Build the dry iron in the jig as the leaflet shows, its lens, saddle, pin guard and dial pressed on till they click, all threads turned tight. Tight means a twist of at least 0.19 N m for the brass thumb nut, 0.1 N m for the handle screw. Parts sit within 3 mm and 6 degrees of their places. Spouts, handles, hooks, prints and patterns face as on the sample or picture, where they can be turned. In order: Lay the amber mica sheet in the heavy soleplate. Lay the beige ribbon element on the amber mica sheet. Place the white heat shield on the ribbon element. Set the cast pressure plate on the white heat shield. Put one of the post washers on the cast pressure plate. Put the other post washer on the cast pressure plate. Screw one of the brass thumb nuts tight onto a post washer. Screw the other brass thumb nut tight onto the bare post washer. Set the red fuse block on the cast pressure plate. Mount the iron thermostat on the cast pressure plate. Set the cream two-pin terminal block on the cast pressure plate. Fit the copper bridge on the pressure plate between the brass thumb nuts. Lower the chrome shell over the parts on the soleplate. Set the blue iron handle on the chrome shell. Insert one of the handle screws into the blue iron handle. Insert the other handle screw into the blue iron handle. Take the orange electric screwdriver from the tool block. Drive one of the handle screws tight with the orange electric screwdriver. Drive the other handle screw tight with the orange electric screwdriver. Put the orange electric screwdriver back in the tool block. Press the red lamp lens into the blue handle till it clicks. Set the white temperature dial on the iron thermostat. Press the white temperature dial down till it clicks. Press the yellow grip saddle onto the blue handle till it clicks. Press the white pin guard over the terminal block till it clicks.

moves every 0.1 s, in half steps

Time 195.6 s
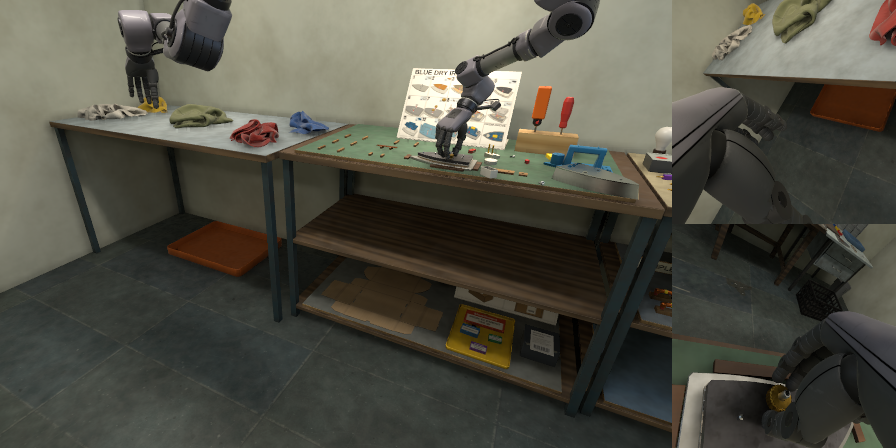C526 R593579544500600501416500446026t515526624i522567626m505568625r489540566l473538559e639484501 L364541542500600500547500412096t515512623i526395624m505394625r484394622l460398603e429501461

Ri499493499m500496500
Rt500504500m500501500
Rt500501499i500499500m500499499
Rt501507498i500498499m500496498r500500498l500500499
Rt501509498i500497499m500494499r500500497l500500497
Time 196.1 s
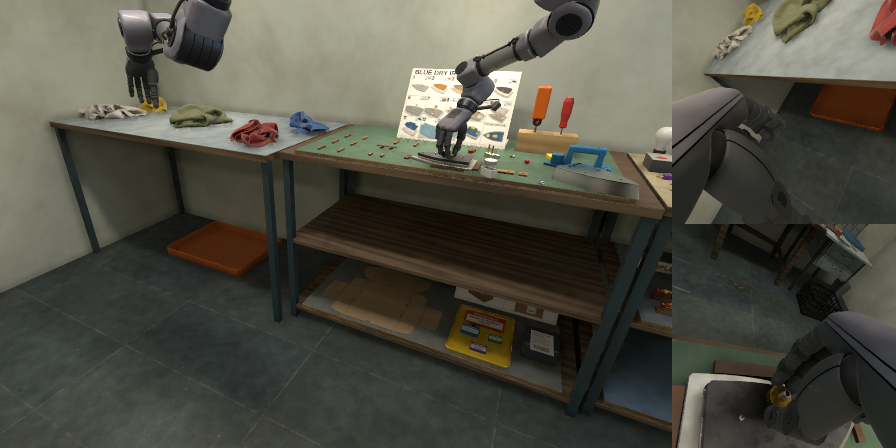C526 R593579544500600500416500446019t515530624i522563625m505565625r489540566l473538559e639484501 L364541542500600500547500412096t515512623i526395624m505394625r484394622l460398603e429501461

R500500500500506500500t501508498i500496499m500495499
R500500500500528500500t501508498i500496499r500500497
R500500500500554500500r500500497l500500498
R500500500500578500500l500500498
